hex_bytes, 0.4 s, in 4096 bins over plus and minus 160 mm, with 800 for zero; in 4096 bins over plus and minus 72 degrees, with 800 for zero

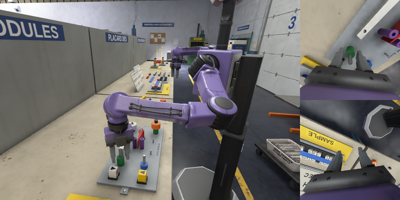R 225 274 1352, 0 100 0, 46 0 -89, 50. L -104 399 458, 0 100 0, 93 0 37, 41. Base. Camera 1307, 1 35 94, 100 -2 0

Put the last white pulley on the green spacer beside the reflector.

800800800800800800778A2D86C52C800800800471800800800
